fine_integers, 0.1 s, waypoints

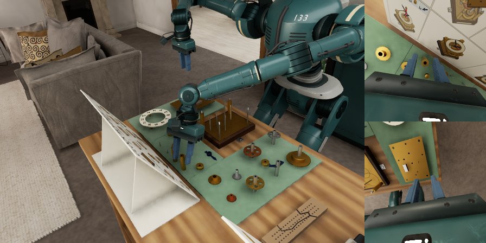R 389 -284 169, -1 0 -100, 0 -100 0, 28. L 668 76 51, 34 12 -93, 35 -94 0, 38. Base. Camera 976 634 621, -42 -72 -56, -82 56 -10
38936,-28445,16931,-31373,-23,99,2784,66847,7588,5064,-29808,-5385,-5558,3761,0,0,0

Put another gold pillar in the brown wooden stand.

38935,-28446,16929,-31391,-19,-1,2784,66842,7592,5092,-29811,-5232,-5463,0,27,-58,4
